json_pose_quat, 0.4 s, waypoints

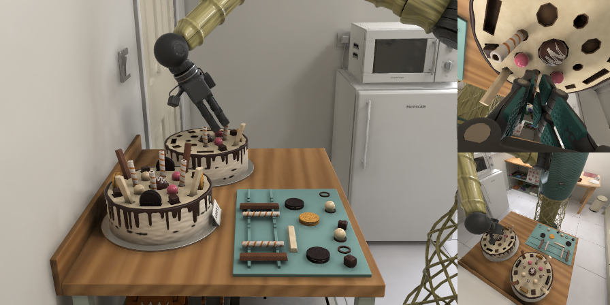R 691 -389 141, -50 -2 -86, -2 -100 4, 10. Base. Camera 1002 799 512, -26 -90 -35, -96 28 -2
{"arm": {"position": [0.691, -0.389, 0.141], "rotation": [0.016, 0.965, -0.013, -0.261], "gripper": 0.010}, "base": [0.000, 0.000, 0.000]}

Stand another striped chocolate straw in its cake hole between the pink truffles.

{"arm": {"position": [0.692, -0.390, 0.140], "rotation": [0.014, 0.966, -0.013, -0.256], "gripper": 0.025}}
